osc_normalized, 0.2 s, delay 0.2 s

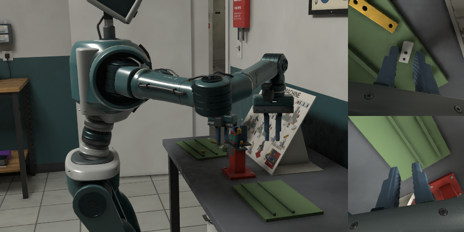R 469 -287 1039, 0 -1 -100, -95 32 0, 18. L 468 212 880, -1 0 -100, 75 -67 0, 23. Base. Camera -25 -1442 1379, 17 96 -22, 98 -18 -3

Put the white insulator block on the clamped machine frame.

[0.000, 0.000, 0.000, 0.000, 0.000, 0.000, 0.67, -0.001, 0.001, -0.004, 0.000, 0.000, 0.000, 0.58, 0.000, 0.000, 0.000]
